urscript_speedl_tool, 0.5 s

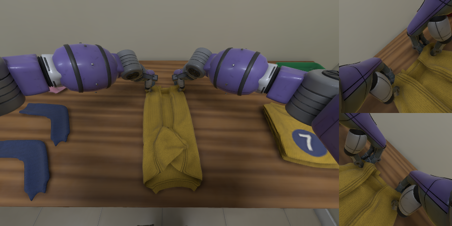R 45 420 472, 0 100 1, -33 -1 95, 3, tips 16 45 119, 21 62 124, 5 62 124, -12 61 122. L -89 420 468, 0 100 2, -21 2 -98, 0, tips 17 -46 119, 21 -61 124, 4 -60 123, -13 -61 122. Base. Head 0 52. Camera 436, 0 78 62, 100 0 0

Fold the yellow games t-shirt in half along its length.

speedl(in_tool([-0.001, -0.011, 0.001, 0.00, 0.00, 0.00]), a=5) # right
rq_move(255) # right
set_thumb([0.006, 0.046, -0.029]) # right
set_index([-0.001, -0.031, -0.015]) # right
set_middle([0.000, -0.019, -0.006]) # right
set_ring([0.000, -0.003, 0.000]) # right
speedl(in_tool([0.000, 0.012, 0.000, 0.00, 0.00, 0.00]), a=5) # left
rq_move(255) # left
set_thumb([0.008, -0.050, -0.033]) # left
set_index([-0.001, 0.033, -0.017]) # left
set_middle([0.002, 0.023, -0.008]) # left
set_ring([0.000, 0.007, 0.000]) # left
set_base([0.000, 0.000, 0.000])
set_head([0.00, 0.00])
